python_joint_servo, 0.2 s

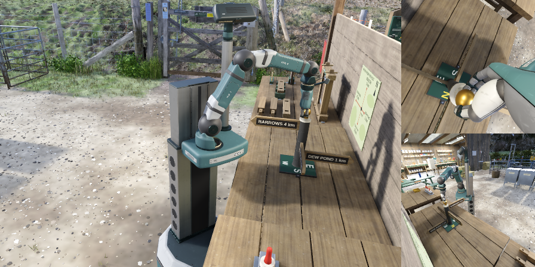R joints -73 21 85 75 137, 206 522 343, -26 54 -80, 35 -72 -60, 32, tips 16 23 124, 21 70 125, 4 71 125. Torso joints 568. Base. Camera 1152 -735 931, -76 48 -44, 53 85 1
arm.servo_j([-1.277, 0.360, 1.478, 1.302, 2.399])
arm.gripper.move(0.032)
arm.move_thumb(0.016, 0.023, 0.124)
arm.move_index(0.021, 0.070, 0.125)
arm.move_middle(0.004, 0.071, 0.125)
torso.move(0.568)
base.move(0.000, 0.000, 0.000)

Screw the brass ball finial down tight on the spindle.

arm.servo_j([-1.306, 0.351, 1.491, 1.298, 2.821])
arm.gripper.move(0.018)
arm.move_thumb(0.017, 0.036, 0.121)
arm.move_index(0.020, 0.060, 0.123)
arm.move_middle(0.004, 0.066, 0.124)
